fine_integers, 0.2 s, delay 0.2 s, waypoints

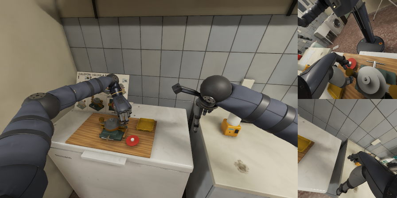R 560 5 222, 0 0 -100, 100 0 0, 96, tips 15 -12 123, 21 106 124, 4 106 125, -13 107 122, -28 104 102. L 523 370 119, 0 0 -100, 51 86 0, 29, tips 15 -25 124, 24 -69 125, 6 -68 125, -10 -40 66, -21 -39 59. Base. Camera 132 37 554, 78 34 -52, 40 -92 0
56043,518,22185,22214,22209,-4,9600,1493,-1204,12306,2112,10564,12424,394,10632,12533,-1255,10668,12163,-2816,10435,10223,52347,36986,11886,-8286,-30303,27,2896,1495,-2457,12444,2385,-6864,12488,573,-6842,12511,-970,-4035,6568,-2147,-3916,5941,0,0,0

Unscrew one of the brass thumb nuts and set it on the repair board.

56050,496,22199,22218,22210,0,9600,1492,-1200,12307,2112,10562,12425,393,10631,12533,-1256,10666,12164,-2816,10434,10224,52342,37069,11644,-8254,-30299,-14,2017,1498,-2584,12465,2385,-6354,12590,673,-6342,12511,-970,-4032,6516,-2114,-3946,5979,42,-1,0
